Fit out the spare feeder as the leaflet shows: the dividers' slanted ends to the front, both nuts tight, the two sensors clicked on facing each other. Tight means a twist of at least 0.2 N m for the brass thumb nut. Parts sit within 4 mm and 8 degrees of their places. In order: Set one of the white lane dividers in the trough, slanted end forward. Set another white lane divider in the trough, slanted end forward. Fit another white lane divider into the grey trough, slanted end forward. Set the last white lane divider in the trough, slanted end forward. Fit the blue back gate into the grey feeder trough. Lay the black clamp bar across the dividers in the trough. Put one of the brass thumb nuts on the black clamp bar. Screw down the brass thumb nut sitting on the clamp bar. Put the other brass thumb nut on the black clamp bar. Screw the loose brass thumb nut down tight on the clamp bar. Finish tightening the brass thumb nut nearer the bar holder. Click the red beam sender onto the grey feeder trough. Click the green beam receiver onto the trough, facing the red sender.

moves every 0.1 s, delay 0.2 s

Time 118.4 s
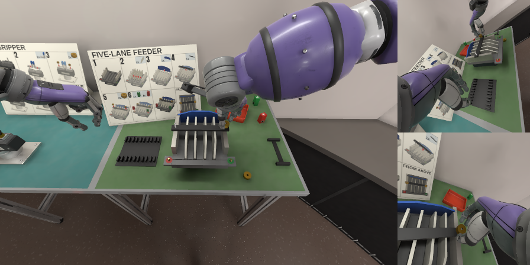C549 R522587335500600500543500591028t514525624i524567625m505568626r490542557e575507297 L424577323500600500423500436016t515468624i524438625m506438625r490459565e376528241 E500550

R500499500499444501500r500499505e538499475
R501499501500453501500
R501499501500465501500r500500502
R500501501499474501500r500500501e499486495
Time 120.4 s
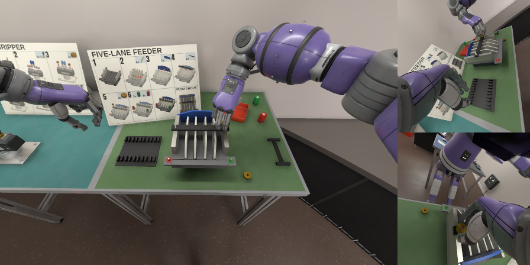C549 R522588335498600500454499411024t515526624i524566625m506565626r490540566e574533300 L424577323500600500424500436016t515468624i524438625m506438625r490459565e376528241 E500550

R500499501501517498500i500497500m500499500
R501500501501540499500t500506499i499497499m500497498r500500499e537499487
R501500501501552500500t501513497i498495498m500495497r500500497
R501500501500557500500t501518495i498492497m499491496e551496476
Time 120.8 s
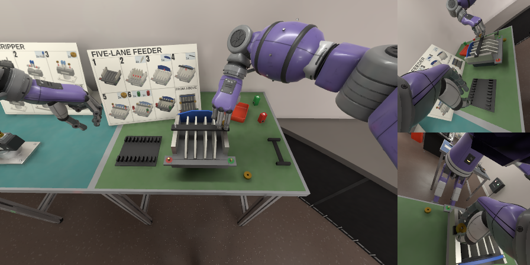C549 R522588335500600500448500414021t515526624i525562626m506562626r490540566e572532301 L424577323500600500423500436016t515468624i524438625m506438625r490459565e376528241 E500550

R501500501500556500500r500500497
R501500500501556500500i499490497m499490496r500500497
R500500500501551501500e531482476
R500500500500544501500r500500497
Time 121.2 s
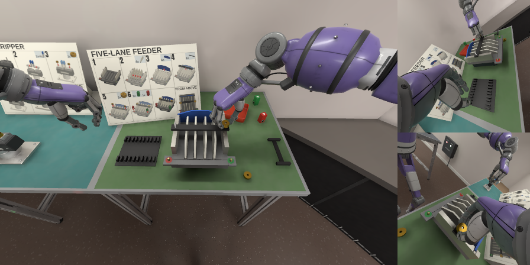C549 R522588335501600500404501471018t515529624i524562625m506562625r490540563e592531292 L424577323500600500423500436016t515468624i524438625m506438625r490459565e376528241 E500550

R501500500500539501500t502516496r500501497e510475489
R501500500501537501500
R500500499500535500500e504488495
R500500499500534500500r500501498
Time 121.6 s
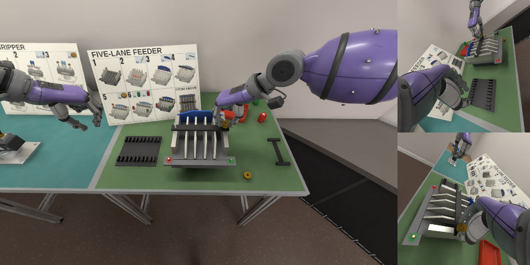C549 R522589335501600500410501544017t514529624i525562625m506561625r490541559e601523284 L424577323500600500423500436016t515468624i524438625m506438625r490459565e376528241 E500550

R500500499500535500500
R500500499501540500500
R500500499501544500500t503516495r500501499
R499500500501550500500
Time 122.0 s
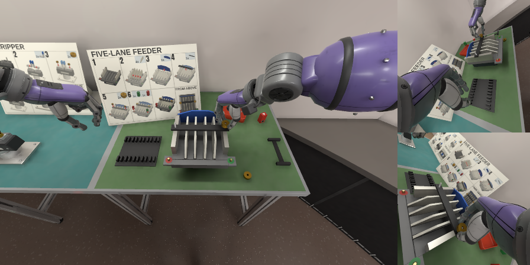C549 R522588335500600499445501584017t514529624i525562625m506561626r490542557e601519283 L424577323500600500423500436016t515468624i524438625m506438625r490459565e376528241 E500550

R499500500500554500500e465503526
R499500500500554499500
R499500500500556499500e454504526
R499500499500557499500e452504523
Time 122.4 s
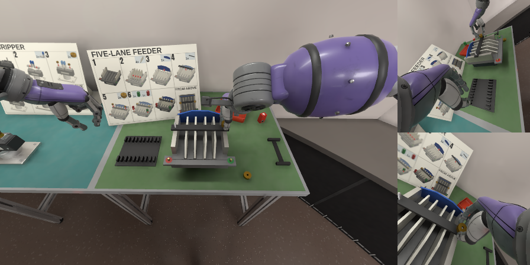C549 R522588335499600500517501599018t514529624i525561625m506561625r490543556e592522291 L424577323500600500424500436016t515468624i524438625m506438625r490459565e376528241 E500550

R498500499500555499500e451490518
R498500500500555499500e449476513
R498500500500552499500e453475508
R498499500500532499500e472485503
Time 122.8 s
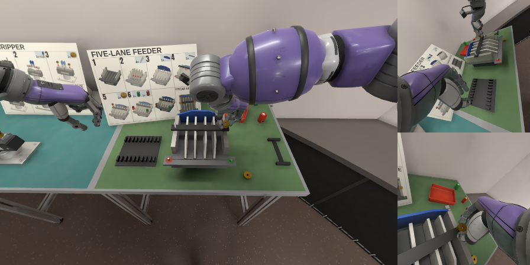C549 R522588335499600500585501553017t514529624i525561625m506561625r490543556e573522300 L424577323500600500423500436016t515468624i524438625m506438625r490459565e376528241 E500550

R499499500500511499500
hold
hold
R499500501
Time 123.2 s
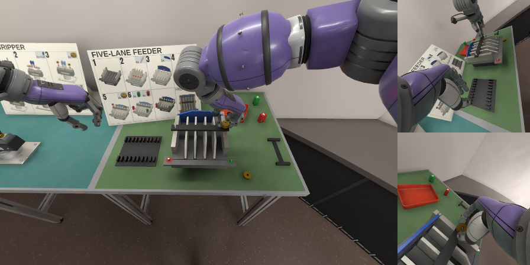C549 R522589335500600500599500516017t514529624i525561625m506561626r490543556e560515302 L424577323500600500423500436016t515468624i524438625m506438625r490459565e376528241 E500550

hold
Rt502508498i499495498m500495498
R499500501500498500500t501500500i500501500m500499500
R499499501500494500500t500499500m500501500
R499499500500488501500t500498500i500502500m500501500
R500498500500475501500t500498500i500502500m500502500
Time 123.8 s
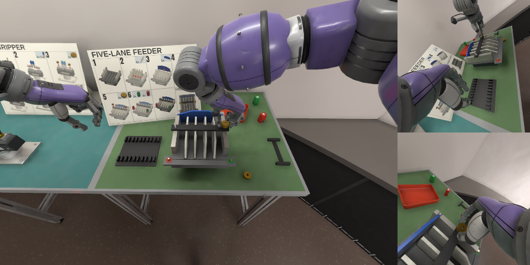C549 R522589335501600500598499518020t514528624i525563625m505562626r490543556e560515302 L424577323500600500423500436016t515468624i524438625m506438625r490459565e376528241 E500550

R500496501500458500500t500497500i500502500m500502500e522484492
R500496500500447500500i500503500m500504499e533481487
R500498499500444500500t500499500e540487484
R501499500500444500500i499503500m500504499r500498504
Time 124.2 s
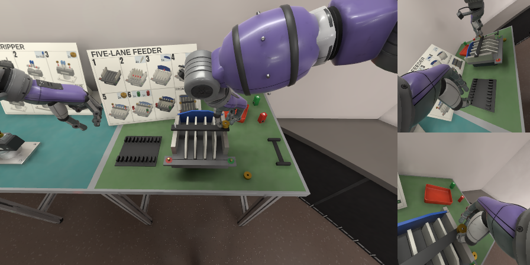C549 R522587335500600500585500553024t514526624i525565625m505565626r490543556e566511300 L424577323500600500423500436016t515468624i524438625m506438625r490459565e376528241 E500550

R501501500500445500500t501500500m501502500r500499505e546499478
R500500500500445501500r500499505
R500500499499445501500r500499506e539500475
R501499500500452501500r500499505
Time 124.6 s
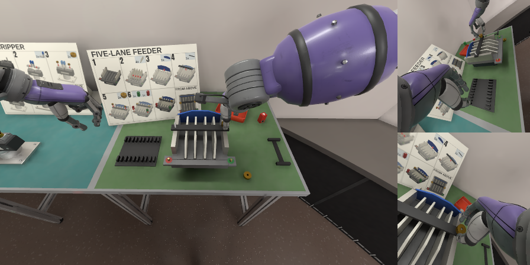C549 R522587335501600500505500600029t515525624i524568626m506569625r490541560e584507292 L424577323500600500423500436016t515468624i524438625m506438625r490459565e376528241 E500550

R501499501500462501500e513492487
R501501501500471501500e502486493
R500500501500475501500r500500501
R500500501500475500500e502502499
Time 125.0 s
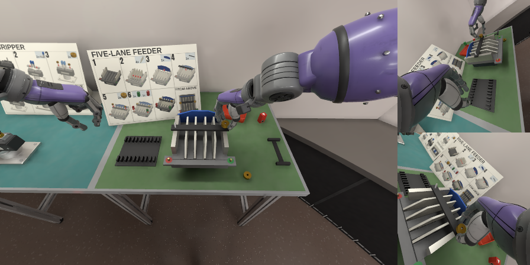C549 R522587335501600500447500585029t515525624i524568626m506569625r490540565e596506284 L424577323500600500424500436016t515468624i524438625m506438625r490459565e376528241 E500550

R500499501500475500500e510521500
R501500500500475500500e516536500
R501500500500473500500e513542501
R500500500500473500500e507540503
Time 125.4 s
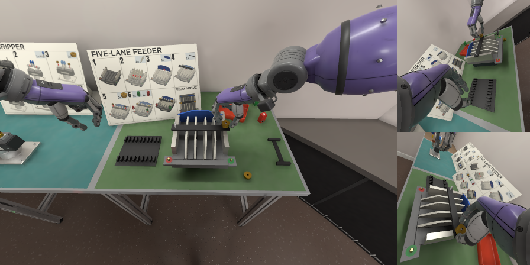C549 R522586335501600500416500555029t515525624i524568626m506569625r490540566e597506284 L424577323500600500423500436016t515468624i524438625m506438625r490459565e376528241 E500550

R500501500500464500500e497544509
R501501500500453500500
R500500501500447500500
R499501501500445500500
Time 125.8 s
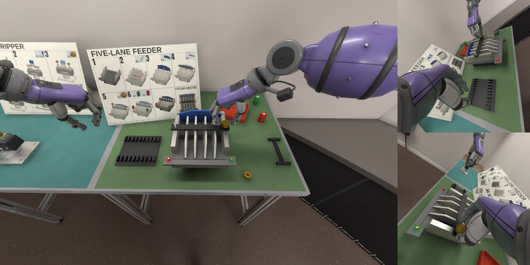C549 R522586335501600500400501508029t515525624i524568626m506569625r490540566e600525285 L424576323500600500423500436016t515468624i524438625m506438625r490459565e376528241 E500550

R499502500500444499500e452506528
R499504500500444499500i500498500m500499500
R499504500500452499500t500504500i500494500m500495500
R499503500500462498500m500495500e462498513
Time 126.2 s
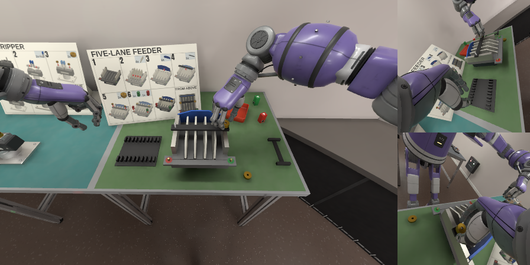C549 R522587335499600500427500432029t515525624i524568626m506569625r490540566e584532296 L424577323500600500424500436016t515468624i524438625m506438625r490459565e376528241 E500550

R500501501501479498500i500494500m500495500
R501500501501495498500t500498500m500495500
R501500500501517499500i500499499m500495500
R501501501501540499500m500497500e536499488
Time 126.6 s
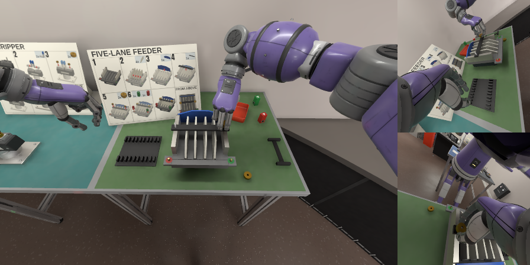C549 R522588335499600500465499406022t515527624i524564626m506564625r490540566e569533302 L424577323500600500423500436016t515468624i524438625m506438625r490459565e376528241 E500550

R501501501500552499500t500506499i499495498m500498498r500500499
R501500501500556500500t501513497i499492498m500495497r500500497e550497476
R501500501500558501500t501519496i498489498m499492496
R501499501500557501500t502516496r500500497e542489472
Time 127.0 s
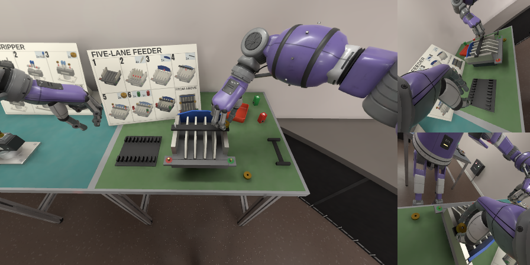C549 R522588335501600500419501441020t515527624i524562625m507562626r490540566e581533297 L424577323500600500423500436016t515468624i524438625m506438625r490459565e376528241 E500550

R501499500501551500500i498490497r500500497e530481477
R500500500501544500500e520477483
R500500501501539501500r500500497
R501500500500538501500r500501497
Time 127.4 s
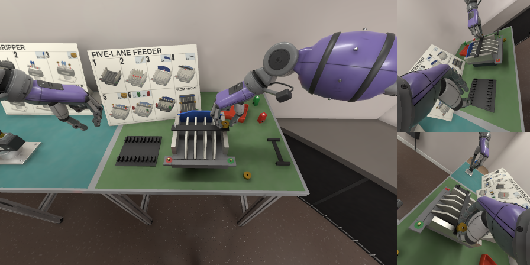C549 R522589335502600500400502509018t515529624i524562626m506562625r490540562e598528287 L424577323500600500423500436016t515468624i524438625m506438625r490459565e376528241 E500550

R500500499500535501500
R500500499500533500500r500501497e502498498
R500500499500536500500
R500500500501540500500
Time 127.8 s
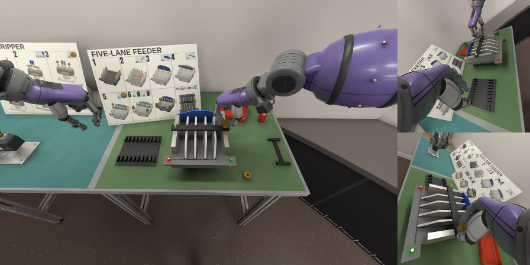C549 R522588335501600500425501566018t514529624i524561625m506562625r490541558e602520283 L424577323500600500423500436016t515468624i524438625m506438625r490459565e376528241 E500550

R500500500501545500500i498490497r500501499
R500500500500550500500e474503521
R500500500500554499500
R499500500500555499500e457502528
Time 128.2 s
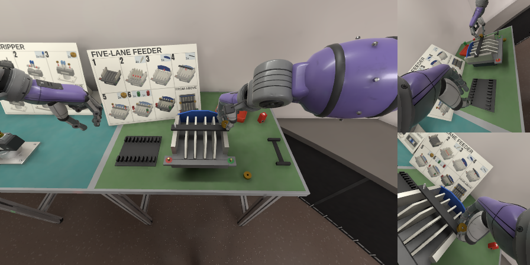C549 R522588335499600500478500597018t514529624i524561626m506562625r490542556e599522286 L424577323500600500423500436016t515468624i524438625m506438625r490459565e376528241 E500550

R499500500500556499500
R499500499500556499500e452504523
R499500499499556499500e451490518
R499500499499555498500e450477513
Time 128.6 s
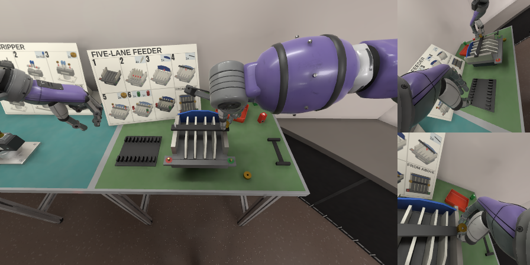C549 R522588335499600500547501588018t514528624i524561625m506561625r490543556e583524296 L424577323500600500423500436016t515468624i524438625m506438625r490459565e376528241 E500550

R499500499499552498500e453473508
R499500499500533499500
R499499500
R499499500499502500500
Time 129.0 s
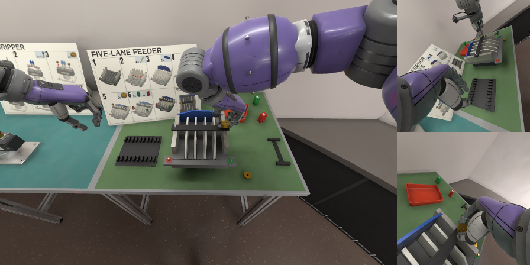C549 R522588335500600501598500521018t514529624i524561626m506562625r490543556e563517302 L424577323500600500423500436016t515468624i524438625m506438625r490459565e376528241 E500550

hold
Rt504516495m500493497r500501500
Rt503512497i498492498m500495498
R499500500500499500500t501504499i499497499m500498499r499500500
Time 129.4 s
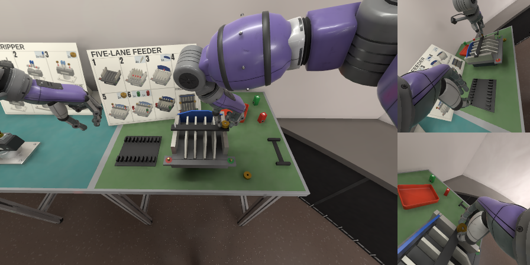C549 R522588335500600500599500516018t514529624i524561626m506562625r490543556e561516302 L424577323500600500423500436016t515468624i524438625m506438625r490459565e376528241 E500550

R499500500500497500500t500499500i500500499m500501500r500499500e499494499
R499499500500491500500t500498500i500501500e503492498
R499499500500482500500t500498500i500501500m500502500
R500497500500467500500t500497500i500502500m500502500
R500495500500452500500t500496500i500503499m500504499e529487490
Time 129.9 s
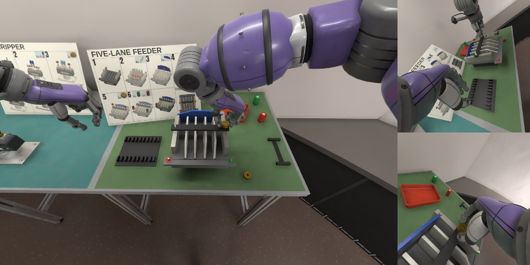C549 R522588335500600500597500523021t514527624i524563626m506564626r490543556e561514302 L424577323500600500423500436016t515468624i524438625m506438625r490459565e376528241 E500550

R501497500500446500500t500498500e538486486
R501499500500445500500i500504500r500499502
R500501499499444500500t501501500m500501500r500499505e547496479
R500500500499444501500r500499505
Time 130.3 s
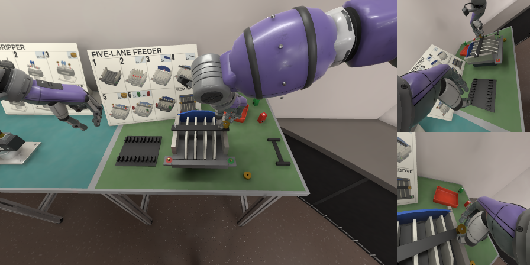C549 R522587335500600501564499577027t514524624i524566625m506567625r490542556e573510298 L424577323500600500423500436016t515468624i524438625m506438625r490459565e376528241 E500550

R501500500500445501500r500499506e543501474
R501500500500446501500r500499505
R501500500500456501500r500499504e520495483
R501500501500468501500e505487491
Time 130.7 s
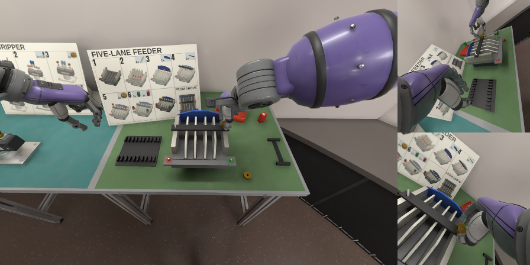C549 R522587335501600500485500599028t514525624i524568625m506568625r490541562e591509289 L424577323500600500423500436016t515468624i524438625m506438625r490459565e376528241 E500550

R500500500499474501500r500500501
R500499501500474501500
R501500502500474500500e507512499
R501500502500474500500e514532500
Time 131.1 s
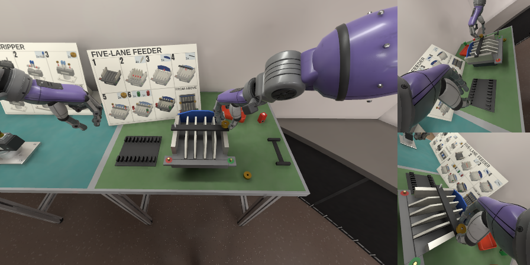C549 R522587335501600500438500579028t514525624i524568625m506568625r490540565e596505284 L424577323500600500424500436016t515468624i524438625m506438625r490459565e376528241 E500550

R500500500500474500500e513539501 Le501501500
R500499499500473500500e508538502
R500500500500467500500e501543506
R501501500500458500500
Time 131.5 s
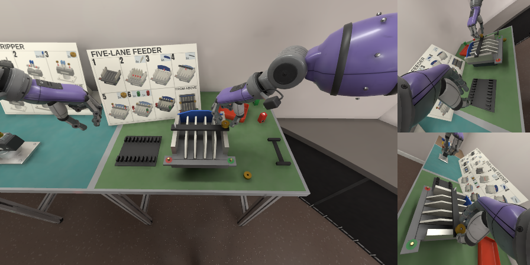C549 R522587335500600500411500545028t514525624i524568625m506568625r490540566e600514284 L424577323500600500423500436016t515468624i524438625m506438625r490459565e376528241 E500550

R501501500500450500500m501500500
R499500501500445500500
R499502500500444500500
R499503500500444500500e450505526
